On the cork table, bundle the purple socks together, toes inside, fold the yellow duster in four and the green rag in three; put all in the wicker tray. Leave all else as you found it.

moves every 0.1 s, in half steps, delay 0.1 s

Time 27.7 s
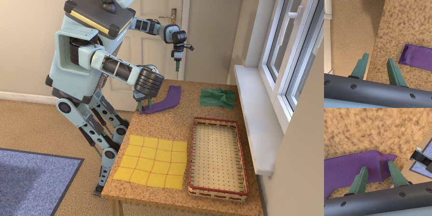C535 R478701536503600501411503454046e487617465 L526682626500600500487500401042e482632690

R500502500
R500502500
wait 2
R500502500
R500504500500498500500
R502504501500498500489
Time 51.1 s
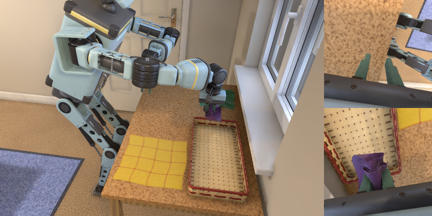C535 R555671484499600501401499515016e484603458 L477685559488599502402488516034e513628630

L501500503500500500500
hold
hold
hold
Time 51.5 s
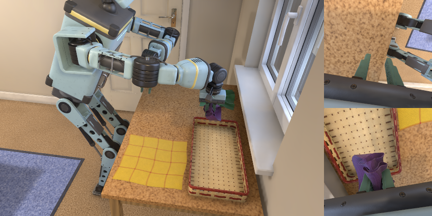C535 R555671484499600500401499515016e484603458 L477685559488599502402488516034e513628630

R499548502
R497594501499500497500
R498606499
R501590498501500498500
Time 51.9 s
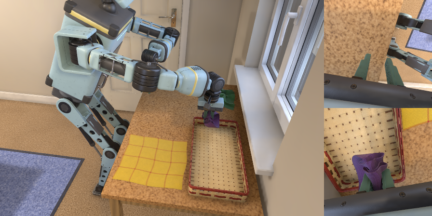C535 R555684484500600500401500515016e485608459 L477685559488599502402488516034e513628630

R499572502 L500498500
R500552500500500500510
R502526501500500500503
R502508501500500500526
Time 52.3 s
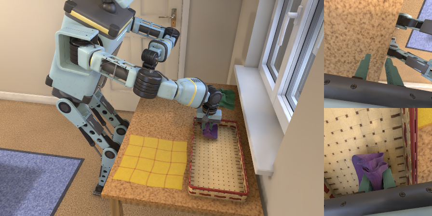C535 R555698484500600500401500515022e486617462 L477685559488599502402488516034e513628630

R504500500
R504500500500500500540
R504498500500500500539
R505498498
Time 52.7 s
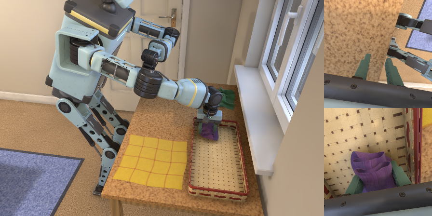C535 R555699484500600500401500515062e486618464 L477685559488599502402488516034e513628630

R504498500
hold
hold
hold
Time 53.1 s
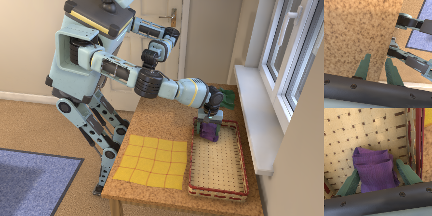C535 R556698484500600500401500515080e487618464 L477685559488599502402488516034e513628630

hold
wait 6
R501446498500500500504 L502500501
R501396498e494436473 L504500502
R496400500 L503500503
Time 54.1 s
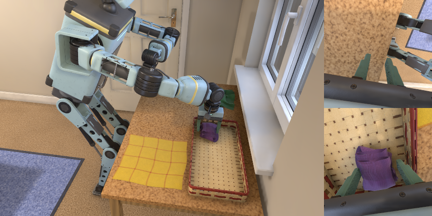C535 R557690484500600500401500515084e486616463 L477685559488599502402488516034e513628630

R481438505500500500500 L503502503
R449464509 L504502502
R414480513 L504500502
R391490517
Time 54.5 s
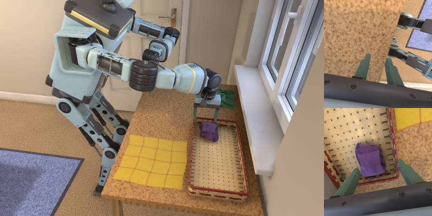C535 R548677485501600500401501515084e482605455 L478686560488599502402488516034e513628631

R377492517 L501498503
R370496519e436486440 L504500502
R370502521501502503488e442490452 L506500502
R367508522502502505500e446498459
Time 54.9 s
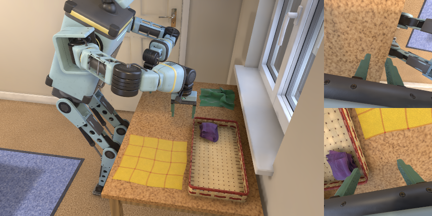C535 R522676489501600499401502515084e469601440 L479685560488599502402488516034e513628631

R367512522501500507477 L503500503
R370518521502500510500 L503500503
R370526521503500512476 L503502503
R370530521503500514500e463518480 L504500502
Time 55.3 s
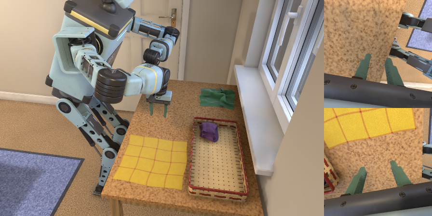C535 R493679494496600501401496516048e457603432 L479685561488599502402488516034e513628632

R370534521501500513500e471520486 L504500502
R407526515502500510500e481518494
R458512506 L502500501
hold
